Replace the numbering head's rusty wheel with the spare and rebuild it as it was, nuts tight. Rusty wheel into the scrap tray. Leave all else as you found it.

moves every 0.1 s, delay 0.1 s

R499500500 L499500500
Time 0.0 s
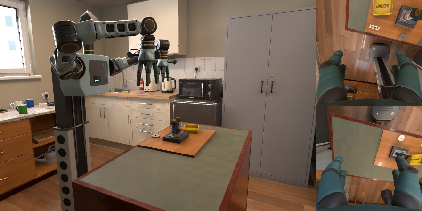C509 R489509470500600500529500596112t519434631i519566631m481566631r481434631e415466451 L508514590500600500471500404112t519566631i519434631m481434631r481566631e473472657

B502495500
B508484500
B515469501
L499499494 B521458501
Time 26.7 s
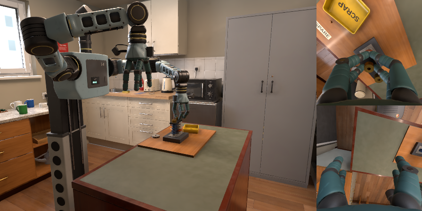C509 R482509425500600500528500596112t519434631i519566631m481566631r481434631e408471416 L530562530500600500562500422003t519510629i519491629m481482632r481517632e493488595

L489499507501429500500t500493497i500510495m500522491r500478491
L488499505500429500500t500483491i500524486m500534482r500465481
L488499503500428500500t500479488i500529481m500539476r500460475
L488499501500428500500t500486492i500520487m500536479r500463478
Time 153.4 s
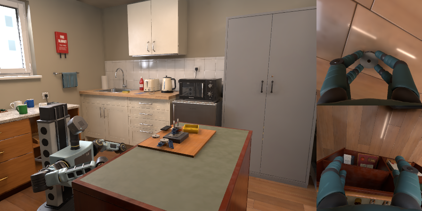C509 R426672500500600500529500596112t519434631i519566631m481566631r481434631e352633491 L440805714500600500600500492025t519520631i519479631m481479631r481520631e409680717

Li500510496m500514495
Li500511496m500513495r500488496
Lm500514495
Li500511496
Lt499492497m500514495
Li500512496m500515495r500488495
hold
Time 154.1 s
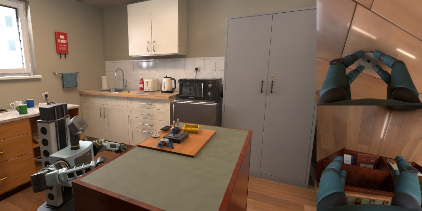C509 R426672500500600500529500596112t519434631i519566631m481566631r481434631e352633491 L440805714500600500600500492020t519516631i519480631m481481631r481516631e409680717

L500498500r500487495
L500494500t499491497i500513496m500516494
L500488500
L500483500i500513495r500487495
L499481500i500514495m500517494r500486495
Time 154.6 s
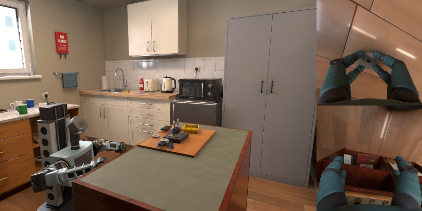C509 R426672500500600500529500596112t519434631i519566631m481566631r481434631e352633491 L440803714500600500600500492020t519516631i519480631m481481631r481516631e409679718

L499485500t500490496i500515495m500518493r500485494
hold
hold
hold
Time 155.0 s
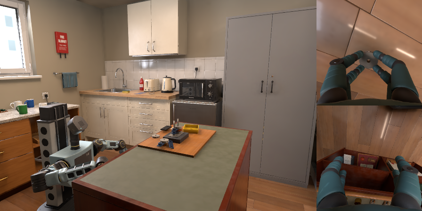C509 R426672500500600500529500596112t519434631i519566631m481566631r481434631e352633491 L440799714500600500600500492020t519516631i519480631m481481631r481516631e407675721

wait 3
L502492497
L503484493500501500500
L506470485500502500500
L507459479500503500500
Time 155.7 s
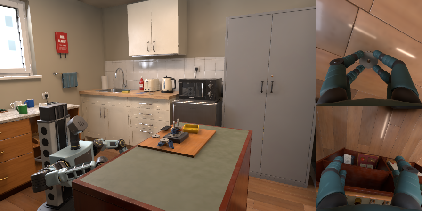C509 R426672500500600500529500596112t519434631i519566631m481566631r481434631e352633491 L440796713500600500600500492020t519516630i519480631m481481631r481516631e407674722

L510449475500503500500
L510445473500504500500
L510444471500504500500
L509444469500504500500
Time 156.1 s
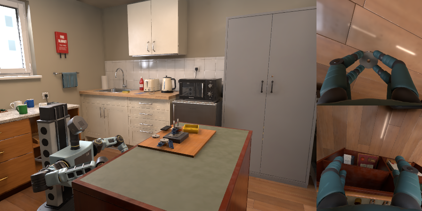C509 R426672500500600500529500596112t519434631i519566631m481566631r481434631e352633491 L444779704500600500599500488020t519516630i519480631m481481631r481516631e402666727

L508446465500504500500
L506449462499504500500
L504452458499505501500
L502455454499505501500
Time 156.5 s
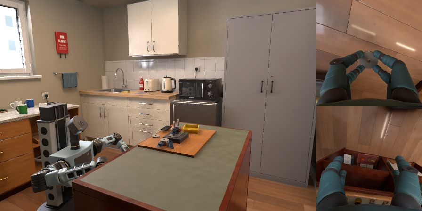C509 R426672500500600500529500596112t519434631i519566631m481566631r481434631e352633491 L446762692501600500599499483020t519516630i519480631m481481631r481516631e397661730

L500457451500505501500
L498460449500505500500
L497463447500505500500e523498489
L496466446499506500500e526496486
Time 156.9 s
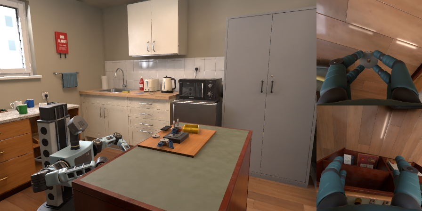C509 R426672500500600500529500596112t519434631i519566631m481566631r481434631e352633491 L446747676500600500597500477020t519516630i519480631m481481631r481516631e399660729

L495467445499505501500
L494469445500505501500
L493469444500505501500
L494470444500506500500
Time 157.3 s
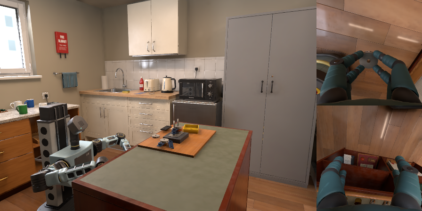C509 R426672500500600500529500596112t519434631i519566631m481566631r481434631e352633491 L444735655500600501596500471020t519516630i519480631m481481631r481516631e412659721

L493470444499506500500
L493470444499505500500e535491464
L493470444499505500500
L493470444499505500500
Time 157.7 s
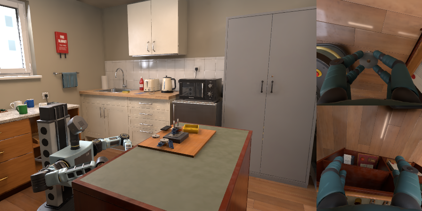C509 R426672500500600500529500596112t519434631i519566631m481566631r481434631e352633491 L442725636500600500594500465020t519516630i519480631m481481631r481516631e424657709

L493470444499505500500t499491497i501515494m501518493r501485494
L494470444499505500500
L494470445500505500500
L494472448500505500500
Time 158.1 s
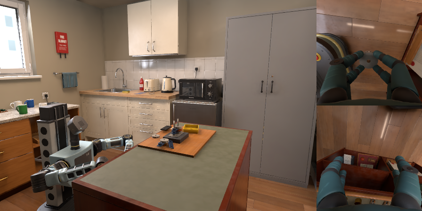C509 R426672500500600500529500596112t519434631i519566631m481566631r481434631e352633491 L440715617500600500591500459020t519516631i519480630m481481631r481516631e433653693

L494477459499504500500
L496484472499503500500
L498491484
L499495493
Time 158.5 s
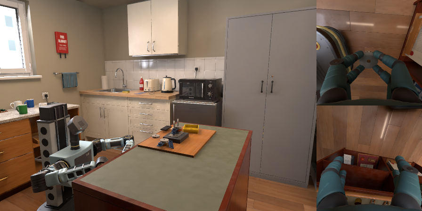C509 R426672500500600500529500596112t519434631i519566631m481566631r481434631e352633491 L438709606500600500590500456020t519516631i519480630m481481631r481516631e436651683

Li501515495m501518493r501484494
Lt499491497i501515495m501518493r501484494
Li501515495m501518493r501484494
L500500500i501515495m501518493r501485494
Li501515495m501518493r501485494
Li501515495m501518493r501485494
L499498501i501515495m501518493r501485494e500497499
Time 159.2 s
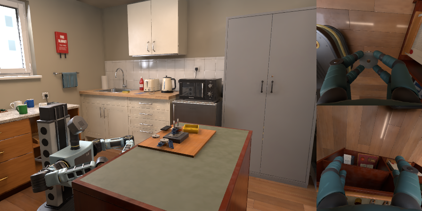C509 R426672500500600500529500596112t519434631i519566631m481566631r481434631e352633491 L438708604500600500589500455020t519516631i519480631m481481631r481516631e436651681

R499496501 L499496501i501515495m501518493r501485494e500495499
R499492501 L500492501i501515495m501518493r501485494e500491499
R499488501 L500489500i501515495m501518493r501485494e500489500
R500484500e501486501 L500485500i501515495m501518493r501485494e500484500
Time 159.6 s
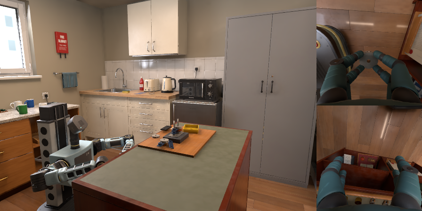C509 R426670500500600500529500596112t519434631i519566631m481566631r481434631e352631491 L438706605500600500589500455020t519516631i519480631m481481631r481516631e436648681

R500481500e502482501 L499481500i501515495m501518493r501484494e500480500
R500476500e502478501 L499476500i501515495m501518493r501484494e500477500
R499473501e501476500 L500472500i501515495m501518493r501485494e500475500
R499469501e502473501 L500469501i501515495m501518493r501485494e500473500
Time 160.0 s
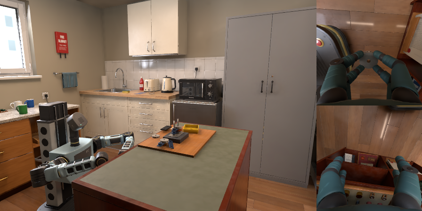C509 R426664500500600500529500596112t519434631i519566631m481566631r481434631e352626491 L438700604500600500589500455020t519516631i519480631m481481631r481516631e436643681

R499470501e501473501 L500470501i501515495m501518493r501485494e500473500
R500472501e502474501 L500472501i501515495m501518493r501484494e500475500
R500473500e502475500 L500473500i501515495m501518493r501484494e500475499
R500472500e501474500 L500472500i501515495m501518493r501484494e500474499
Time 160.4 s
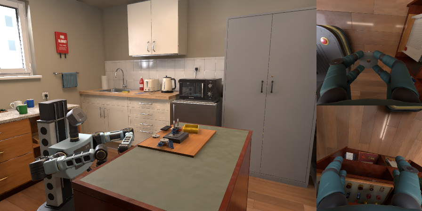C509 R426653500500600500529500596112t519434631i519566631m481566631r481434631e352615492 L438690605500600500590500455020t519516631i519480631m481481631r481516631e436632681

R499472500e501473500 L499472500i501515495m501518493r501484494e500473499
R499472501e501473500 L499472501i501515495m501518493r501484494e500473500
R499473501e501472500 L499473501i502515495m501518493r501484494e500473500
R500472501e501472500 L500472501i502515495m502518493r502484494e500472500
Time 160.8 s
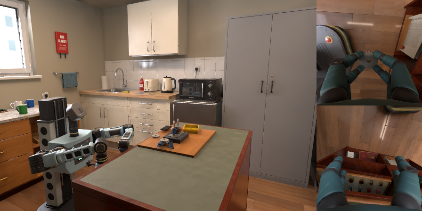C509 R426643500500600500529500596112t519434631i519566631m481566631r481434631e352606492 L438680604500600500589500455020t519516631i519480631m481481631r481516631e436623681

R499471501e501471500 L500472501i502515494m502518492r502484493e500472500
R499470501e501471501 L500470500i502515495m502518493r502484493e500471500
R499472501e501473501 L499472500i502515495m502518493r502484493e500473500
R500475501e501475501 L499475500i502515495m502518493r502484493e500476499
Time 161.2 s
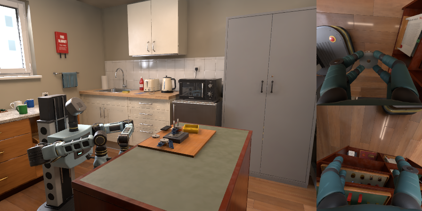C509 R426635500500600500529500596112t519434631i519566631m481566631r481434631e352599492 L438672604500600500589500455020t519516631i519480631m481482631r481516631e436615681

R500476500e502477500 L499476501i502515494m502518493r502484493e500477500
R500475500e501476500 L500475501i502515494m502518493r502484493e500476500
R499474501e501475500 L500474501i502515494m502518493r502484493e500475500
R499474501e501474500 L499474501i502515495m502518493r502484493e500475500
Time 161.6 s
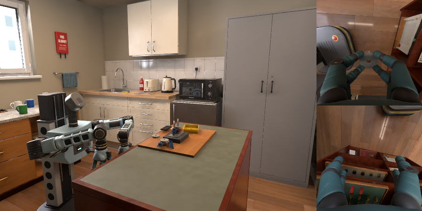C509 R426626500500600500529500596112t519434631i519566631m481566631r481434631e352588492 L438662605500600500589500455020t519516631i519481630m481482631r481516631e436605681

R499472501e501473500 L499472501i502515495m502518493r502484493e500474500
R499472501e501472500 L499472500i502515495m502518493r502484493e500473499
R499471501e501472500 L500471500i502515495m502518493r502484493e500472499
R499471501e501471501 L500471500i502515495m502518493r502484493e500472499
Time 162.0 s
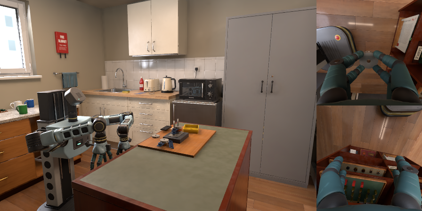C509 R426618500500600500529500596112t519434631i519566631m481566631r481434631e352581492 L438654604500600500589500455020t519516631i519480631m481482631r481516631e436598681

R500473501e501473501 L500473501i502515495m502518493r502484493e500474500
R500474501e501475501 L499475501i502515495m502518493r502484493e500475500
R499476501e502477500 L499476501i502515494m502518493r502484493e500476500
R499475500e501476500 L499475501i502515494m502518493r502484493e500476500
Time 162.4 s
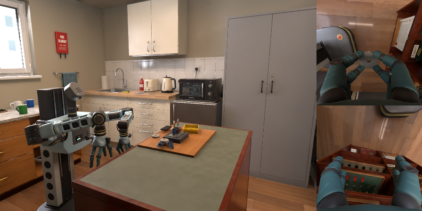C509 R426609500500600500529500596112t519434631i519566631m481566631r481434631e352572492 L438646604500600500589500455020t519516631i519480631m481482631r481516631e436589681

R499474500e501475500 L499473501i502515495m502518493r502484493e500475500
R499474501e501474500 L499474501i502515495m502518493r502484493e500475500
R499472501e502473500 L500472501i502515495m502518493r502484493e500473499
R499472501e501472500 L500472500i502515495m502518493r502484493e500473499
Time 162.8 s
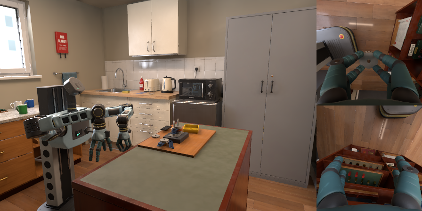C509 R426599500500600500529500596112t519434631i519566631m481566631r481434631e352562491 L438636605500600500589500455020t519516631i519480631m481482631r481516631e436578681

R500471501e502471501 L500471500i502515495m502518493r502484493e500472499
R499472501e501473501 L499473500i502515495m502518493r502484493e500473499
R499474501e502475501 L499474501i502515495m502518493r502484493e500475500
R499476501e501477500 L499476501i502515495m502518493r502484493e500477500
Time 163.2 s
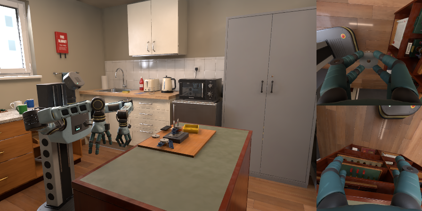C509 R426590500500600500529500596112t519434631i519566631m481566631r481434631e352552492 L438627604500600500589500455020t519516631i519480631m481482631r481516631e436569681

R499475501e502476500 L499474501i502515495m502518493r502484493e500476500
R499474501e502474500 L499474501i502515495m502518493r502484493e500475500
R499472501e502473500 L499472501i502515495m502518493r502484493e500473500
R499473501e501472500 L500473501i502515495m502518493r502484493e500473499
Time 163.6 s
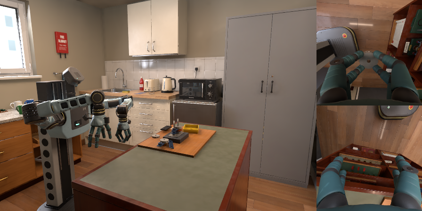C509 R426581500500600500529500596112t519434631i519566631m481566631r481434631e352544491 L438618604500600500589500455020t519516631i519480631m481482631r481516631e436560681

R500475501e501473500 L500475501i502515495m502518493r502484493e500474499
R500478501e501474500 L500479501i502515495m502518493r502484493e500476499
R499482501e501480500 L499482501i502515495m502518493r502484493e500481499
R499486501e501485500 L499486500i502515495m502518493r502484493e500486499
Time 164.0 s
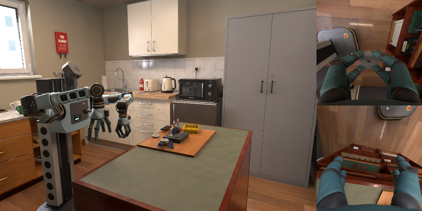C509 R426575500500600500529500596112t519434631i519566631m481566631r481434631e352537491 L438611605500600500590500455020t519516631i519480631m481482631r481516631e436554681

R499491501e501491500 L499491500i502515495m502518493r502484493e500492499
Li502515495m502518493r502484493
L499497501i502515495m502518493r502484493
Li502515495m502518493r502484493
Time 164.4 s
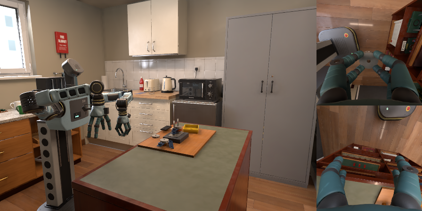C509 R426572500500600500529500596112t519434631i519566631m481566631r481434631e352533491 L438609604500600500589500455020t519516631i519480631m481482631r481516631e436550681

Li502515495m502518493r502484493
Li502515495m502518493r502484493
Li502515495m502518493r502484493
Li502515495m502518493r502484493
R499497501 L500498501i502515495m502518493r502484493
R499493501e501494501 L500494501i502515495m502518493r502484493e500494500
R499487501e501488501 L499487501i502515495m502518493r502484493e500488500
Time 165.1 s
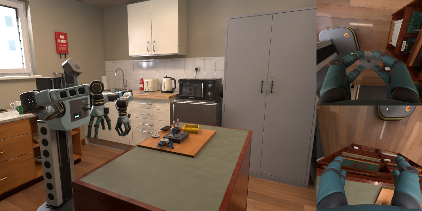C509 R426572500500600500529500596112t519434631i519566631m481566631r481434631e352533491 L438608604500600500589500455020t519516631i519480631m481482631r481516631e436550681

R499480501e502481501 L499480501i502515495m502518493r502484493e500481500
R499474501e502477501 L499473501i502515495m502518493r502484493e500477500
R499469501e503474501 L500469501i502515495m502518493r502484493e500474499
R499469501e502473501 L500469501i502515495m502518493r502484493e500473499
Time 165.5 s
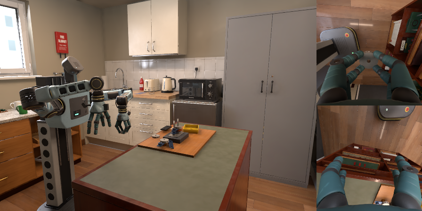C509 R426566500500600500529500596112t519434631i519566631m481566631r481434631e352528491 L438603604500600500589500455020t519516631i519480631m481482631r481516631e436544681

R499471501e502473501 L499471501i502515495m502518493r502484493e500473499
R499474501e502475500 L499474501i502515495m502518493r502484493e500475499
R499474501e502474500 L499474501i502515495m502518493r502484493e500475499
R499473501e501473500 L499474501i502515495m502518493r502484493e500474499
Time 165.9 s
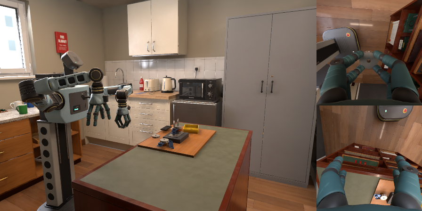C509 R426556500500600500529500596112t519434631i519566631m481566631r481434631e352519492 L438593604500600500589500455020t519516631i519480631m481482631r481516631e436535681

R499472501e501472501 L499472501i502515495m502518493r502484493e500473499
R499473501e502474501 L499473501i502515495m502518493r502484493e500474499
R499475501e502475501 L499474501i502515495m502518493r502484493e500476499
R499476501e502476500 L499476501i502515495m502518493r502484493e500477499
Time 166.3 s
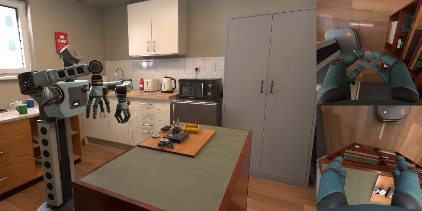C509 R426546500500600500529500596112t519434631i519566631m481566631r481434631e352508492 L438583604500600500589500455020t519516631i519480631m481482631r481516631e436524681

R499473501e502474500 L499474501i502515495m502518493r502484493e500475499
R499472501e502473500 L499473501i502515495m502518493r502484493e500473499
R499471501e502472501 L499471501i502515494m502518493r502484493e500472499
R499474501e502474501 L499473501i502515494m502518493r502484493e500474499
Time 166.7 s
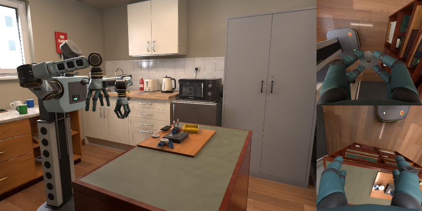C509 R426539500500600500529500596112t519434631i519566631m481566631r481434631e352501491 L438576604500600500589500455020t519516631i519480631m481482631r481516631e436518681

R499474502e502475501 L500474501i502515495m502518493r502484493e500476499
R499476502e502476500 L500476501i502515495m502518493r502484493e500477499
R499475501e502475500 L499475501i502515495m502518493r502484493e500475499
R499477501e501475500 L499477501i502515495m502518493r502484493e500475499
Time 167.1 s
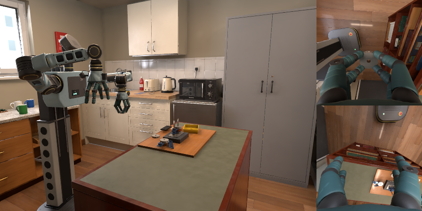C509 R426530500500600500529500596112t519434631i519566631m481566631r481434631e352493492 L438567604500600500589500455020t519516631i519480631m481482631r481516631e436509681

R499481501e501477500 L499481501i502515495m502518493r502484493e500478499
R499487501e501484500 L499487501i502515495m502518493r502484493e500486499
Li502515495m502518493r502484493
Li502515495m502518493r502484493
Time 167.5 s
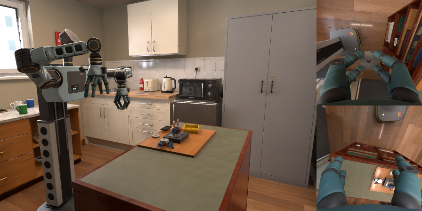C509 R426523500500600500529500596112t519434631i519566631m481566631r481434631e352484491 L438560604500600500589500455020t519516631i519480631m481482631r481516631e436501681

Li502515495m502518493r502484493
Li502515495m502518493r502484493
Li502515494m502518493r502484493
Li502515494m502518493r502484493
Li502515495m502518493r502484493
Li503515495m502518493r502484493 B503497500
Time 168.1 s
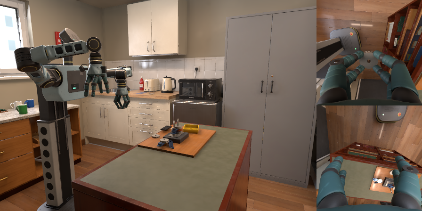C509 R426523500500600500529500596112t519434631i519566631m481566631r481434631e352484491 L438560604500600500589500455020t519516631i519480630m481482631r481516631e436501681

Li503515495m502518493r502484493 B508491500
Li503515495m502518493r502484493 B515484500
Li503515495m503518493r503484493 B522477500
Li503515495m503518493r503484493 B529470500
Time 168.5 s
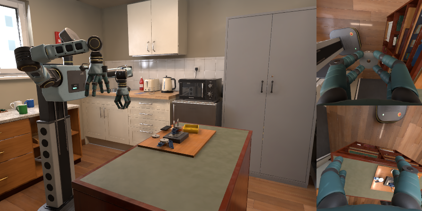C509 R429523496500600500529500596112t519434631i519566631m481566631r481434631e354484487 L440560600500600500590500455020t519516631i519480631m481482631r481516631e438501677

Li503515495m503518493r503484493 B534464501
Li503515494m503518493r503484493 B539460501
Li503515494m503518493r503484493 B543456501
Li503515495m503518493r503484493 B546452500
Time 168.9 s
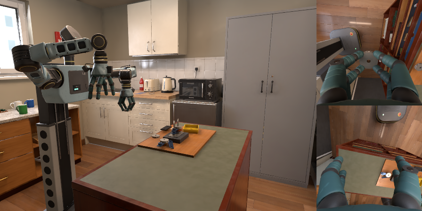C509 R440523473500600500529500596112t519434631i519566631m481566631r481434631e366484465 L452560578500600500590500456020t519516631i519480630m481482631r481516631e450501654

Li503515495m503518493r503484493 B549449500
Li503515495m503518493r503484493 B550447500
Li503515495m503518493r503484493 B551447501
Li503515495m503518493r503484493 B550448501
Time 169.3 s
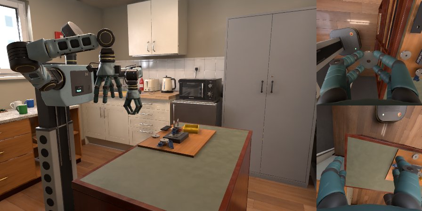C509 R454523447500600500528500596112t519434631i519566631m481566631r481434631e379484438 L466560551500600500590500456020t519516631i519480631m481482631r481516631e463501628

Li503515495m503518493r503484493 B549449501
Li503515495m503518493r503484493 B546452500
Li503515495m503518493r503484493 B543455500
Li503515494m503518493r503484493 B539459500
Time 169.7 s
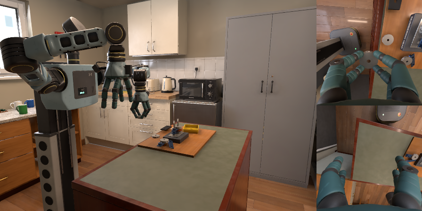C509 R466523424500600500528500596112t519434631i519566631m481566631r481434631e389484419 L477560529500600500590500456020t519516631i519480631m481482631r481516631e473501609

Li503515494m503518493r503484493 B535464501
Li503515495m503518493r503484493 B529470501
Li503515495m503518493r503484493 B523476500
R498498504 Li503515495m503518493r503484493 B516483500
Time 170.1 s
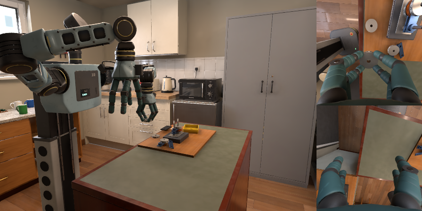C509 R476523406500600500528500596112t519434631i519566631m481566631r481434631e401484397 L487560510500600500590500456020t519516631i519480631m481482631r481516631e484501588

Li503515495m503518493r503484493 B510490500
Li503515495m503518493r503484493
Li503515495m503518493r503484493
Li503515495m503518493r503484493
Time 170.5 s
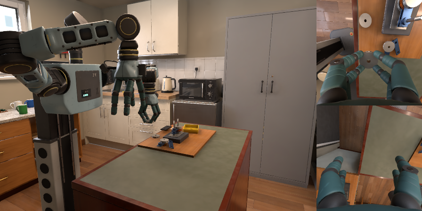C509 R477523403500600500528500596112t519434631i519566631m481566631r481434631e402484394 L488560508500600500590500456020t519516631i519480631m481482631r481516631e486501585

Li503515494m503518493r503484493
Li503515494m503518493r503484493
Li503515495m503518493r503484493
Li503515495m503518493r503484493
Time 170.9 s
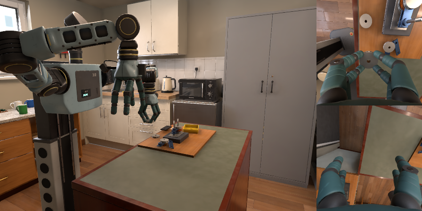C509 R477523403500600500528500596112t519434631i519566631m481566631r481434631e402484394 L488560508500600500590500456020t519516631i519480630m481482631r481516631e486501584

Li503515495m503518493r503484493
Li503515495m503518493r503484493
Li503515495m503518493r503484493
Li503515495m503518493r503484493
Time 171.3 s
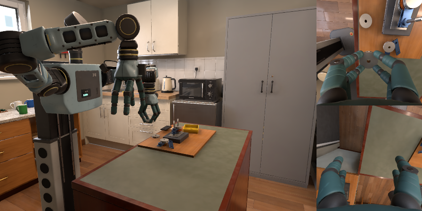C509 R477523403500600500528500596112t519434631i519566631m481566631r481434631e402484394 L488560508500600500590500456020t519516631i519480631m481482631r481516631e486501584

Li503515494m503518493r503484493
L499500501i503515494m503518493r503484493
L500506502i503515495m503518493r503484493
L501515502i503515495m503518493r503484493
L504529503i503515495m503518493r503484493
L506542503i503515495m503518493r503484493
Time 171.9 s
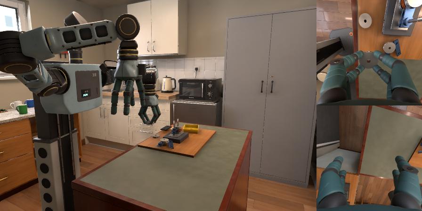C509 R477523403500600500528500596112t519434631i519566631m481566631r481434631e402484394 L489564508500600500590500456020t519516631i519480631m481482631r481516631e486503584

L506549503i503515495m503518493r503484493
L504549503i503515495m503518493r503484493
L501543503i503515494m503518493r503484493
L500536502i503515494m503518493r503484493
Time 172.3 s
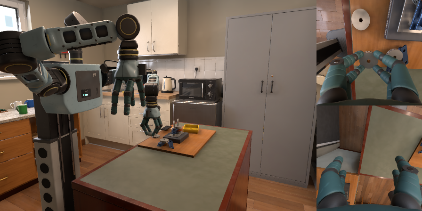C509 R477523403500600500528500596112t519434631i519566631m481566631r481434631e402484394 L491579508499600500590501456020t519516631i519480631m481482631r481516631e486509584

L499525502i503515494m503518493r503484493
L499514501i503515495m503518493r503484493
L499506501i503515495m503518493r503484493
Li503515495m503518493r503484493
